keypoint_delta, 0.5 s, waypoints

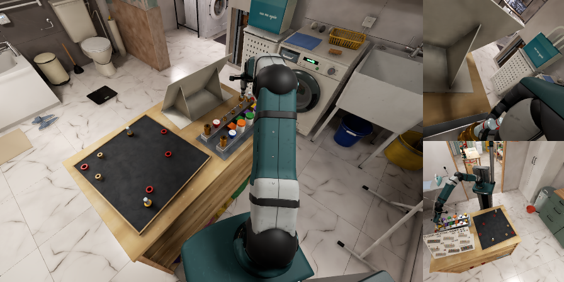R 162 620 812, 0 100 -1, 7 1 100, 4, tips 15 33 123, 16 58 125, 6 45 63. Base. Head -18 52. Camera 778, 0 79 62, 100 0 0

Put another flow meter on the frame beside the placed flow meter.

R504533506501500507500499498t502513496i502487496m500499501 B500500500
